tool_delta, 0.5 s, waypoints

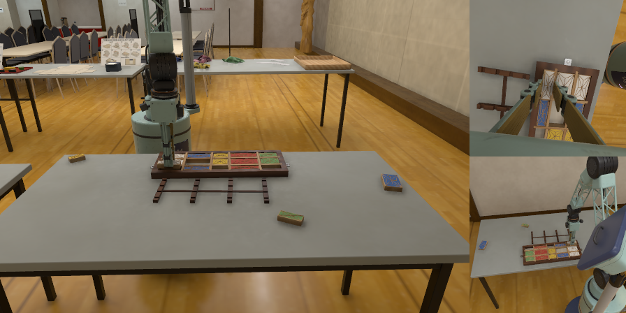R -245 517 1148, -3 100 8, -2 -8 100, 31. Base. Camera 585, 0 41 91, 100 0 0

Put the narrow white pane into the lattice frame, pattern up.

R496497508503499500490 B500500500
